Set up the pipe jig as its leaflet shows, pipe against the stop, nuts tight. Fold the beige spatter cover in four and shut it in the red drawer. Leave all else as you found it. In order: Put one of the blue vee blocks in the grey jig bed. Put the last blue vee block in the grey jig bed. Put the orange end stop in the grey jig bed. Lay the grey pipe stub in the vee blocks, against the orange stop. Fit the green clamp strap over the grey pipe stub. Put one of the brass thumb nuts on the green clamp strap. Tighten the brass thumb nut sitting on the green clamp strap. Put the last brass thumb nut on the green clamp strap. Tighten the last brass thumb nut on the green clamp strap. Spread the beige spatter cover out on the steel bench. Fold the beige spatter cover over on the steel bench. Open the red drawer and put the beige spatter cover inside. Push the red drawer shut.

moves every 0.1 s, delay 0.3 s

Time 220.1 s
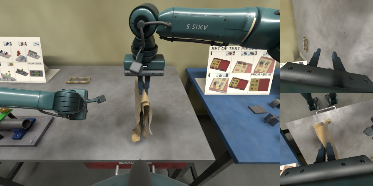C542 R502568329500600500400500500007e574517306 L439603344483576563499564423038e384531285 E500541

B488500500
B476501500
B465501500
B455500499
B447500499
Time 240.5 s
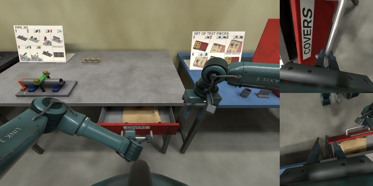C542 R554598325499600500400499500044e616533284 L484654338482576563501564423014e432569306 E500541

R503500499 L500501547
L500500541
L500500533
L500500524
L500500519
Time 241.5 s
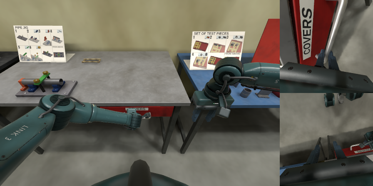C542 R558597322500600500400500500044e619531280 L484654367482576562501564423014e439568307 E500541

L500500510
L500500510
hold
hold
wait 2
R500502502
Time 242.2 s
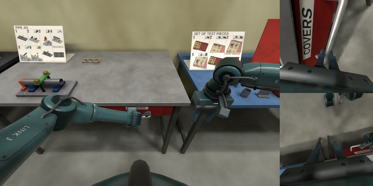C542 R558597322500600500400500500044e619531280 L484655369482576562501564423014e440568307 E500541

R500503503
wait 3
L500500505501501500522
L500500501
hold
L501499497
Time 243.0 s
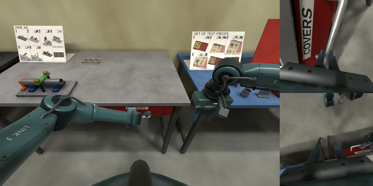C542 R558598323500600500400500500044e619532280 L484654369482576563501564423016e439568307 E500541

L502493495
L503488491
L504483486e495485505
L504480481e493484505
L504477475
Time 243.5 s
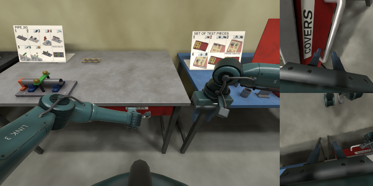C542 R558598323500600500400500500044e619532280 L484652366483576563500564423036e438566307 E500541

L505476469500500500500
L505475466
L504475465
L503479470
L503484477
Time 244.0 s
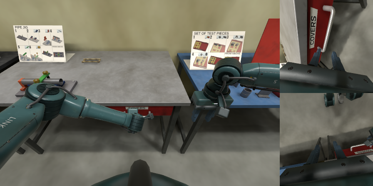C542 R558598323500600500400500500044e619532280 L487640352483575563500564423036e433558309 E500541

L502492487
L500497496
hold
L500500500
hold
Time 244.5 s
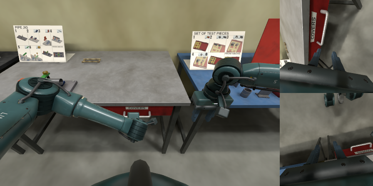C542 R558598323500600500400500500044e619532280 L488632341482575563500564423036e431555310 E500541

hold
hold
hold
hold
hold
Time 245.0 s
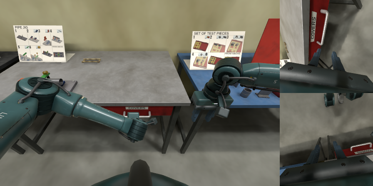C542 R558598323500600500400500500044e619532280 L488632341482575563500564423036e431555310 E500541

hold
hold
hold
hold
hold
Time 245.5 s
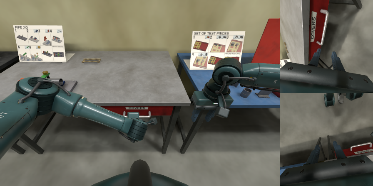C542 R558598323500600500400500500044e619532280 L488632341482575563500564423036e431555310 E500541

done
